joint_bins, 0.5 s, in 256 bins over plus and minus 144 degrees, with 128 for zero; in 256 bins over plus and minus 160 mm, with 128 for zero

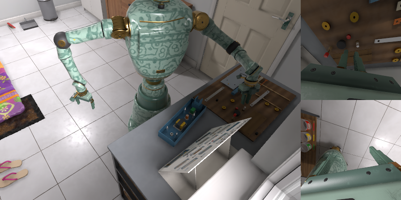R joints -24 86 -50 98 42 -17 89, 102 -523 682, 0 0 -100, -56 -83 0, 110. L joints 22 55 -11 99 87 -105 -134, 475 445 894, 25 -1 -97, 1 100 -1, 19. Torso joints 344. Base. Camera 1145 -341 1798, -65 18 -73, 24 97 3

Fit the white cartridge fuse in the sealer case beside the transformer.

128 128 128 128 128 128 128 255 126 128 130 125 127 131 122 42 128 128 128 128
